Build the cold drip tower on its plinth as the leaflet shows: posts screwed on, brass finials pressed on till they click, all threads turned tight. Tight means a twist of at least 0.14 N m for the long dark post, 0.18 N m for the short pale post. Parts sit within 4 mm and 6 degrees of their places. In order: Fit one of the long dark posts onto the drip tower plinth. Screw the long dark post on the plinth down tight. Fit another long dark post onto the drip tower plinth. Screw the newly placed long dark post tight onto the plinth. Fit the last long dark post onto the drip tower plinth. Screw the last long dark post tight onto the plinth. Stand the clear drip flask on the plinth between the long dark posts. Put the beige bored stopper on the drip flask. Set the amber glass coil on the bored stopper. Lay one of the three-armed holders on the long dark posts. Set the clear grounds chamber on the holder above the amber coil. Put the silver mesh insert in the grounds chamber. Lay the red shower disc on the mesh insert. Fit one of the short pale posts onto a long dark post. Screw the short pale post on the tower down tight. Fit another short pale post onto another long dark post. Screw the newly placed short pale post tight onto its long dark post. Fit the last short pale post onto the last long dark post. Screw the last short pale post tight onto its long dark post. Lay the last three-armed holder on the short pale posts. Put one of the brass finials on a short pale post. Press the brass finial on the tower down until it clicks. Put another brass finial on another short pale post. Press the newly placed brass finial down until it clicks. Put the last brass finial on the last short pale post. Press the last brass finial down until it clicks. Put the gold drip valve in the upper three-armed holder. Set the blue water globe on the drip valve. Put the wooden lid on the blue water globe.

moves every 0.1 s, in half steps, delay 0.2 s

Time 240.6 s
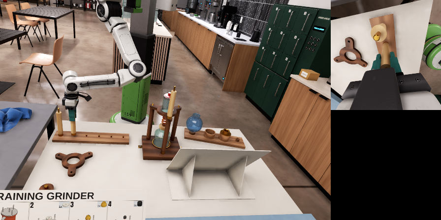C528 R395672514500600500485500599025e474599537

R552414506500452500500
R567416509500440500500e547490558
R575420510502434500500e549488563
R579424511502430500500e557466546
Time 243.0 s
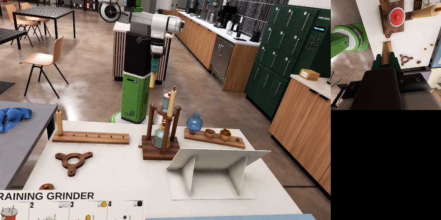C528 R500591526500600500525500403025e516541607

R601508512500410498500e496504510
R591530511500420498500e497516506
R573550510500434498500e498524502
R547562508500456500500e498530500
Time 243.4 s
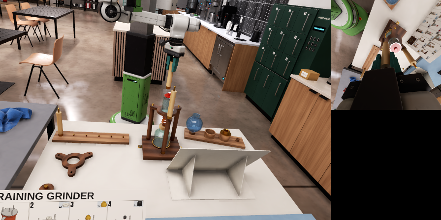C528 R522590529499600501581501441025e515541610

R526562504500476500500
R510548500498490498500
R504530499498496498500
R500514500
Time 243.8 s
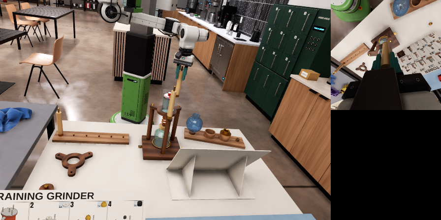C528 R534602531499600501596501473025e514547610

hold
hold
hold
hold
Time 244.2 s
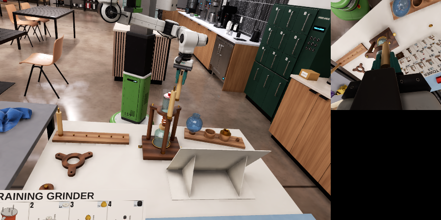C528 R534606531500600500597500475025e514549611

R509504493
R518512487
R520518487
R514520490
R507522495
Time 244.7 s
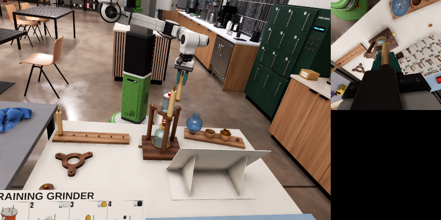C528 R536607529500600500597500474025e514550609

R502522498
R500520500
R500516500
R500508500
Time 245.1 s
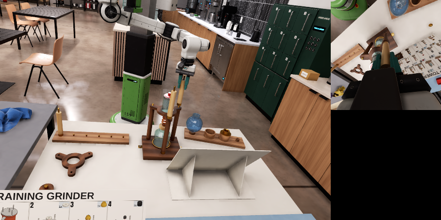C528 R538612528500600500597500474025e514553607

R500502500
R500502500500500500500
hold
R500502500500508500500e500494502
R500502500500542500500e502488500
